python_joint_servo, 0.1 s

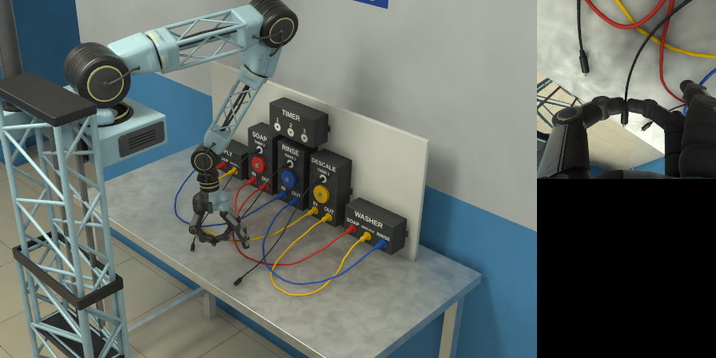R joints 16 78 15 127 47 -33 -11, 396 -25 59, -5 -15 -99, 73 -68 6, 0, tips 0 -13 157, 30 96 176, 0 9 160, -30 96 176. Torso joints 903. Camera -898 -1564 1382, 62 62 -48, 71 -71 0
arm.servo_j([0.280, 1.368, 0.261, 2.224, 0.820, -0.581, -0.192])
arm.gripper.move(0.000)
arm.move_thumb(0.000, -0.013, 0.157)
arm.move_index(0.030, 0.096, 0.176)
arm.move_middle(0.000, 0.009, 0.160)
arm.move_ring(-0.030, 0.096, 0.176)
torso.move(0.903)

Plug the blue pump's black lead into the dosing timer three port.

arm.servo_j([0.214, 1.281, 0.215, 2.264, 0.775, -0.531, -0.313])
arm.move_thumb(0.000, -0.002, 0.150)
arm.move_middle(0.000, -0.010, 0.147)
arm.move_ring(-0.030, 0.095, 0.176)
